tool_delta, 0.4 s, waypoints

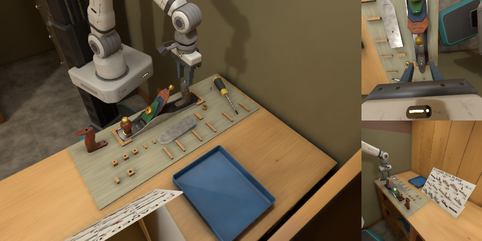R 21 555 691, 0 100 0, -60 0 80, 42. Camera 1510, 1 75 66, 100 -1 0

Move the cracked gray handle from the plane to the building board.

R500500542500500500500
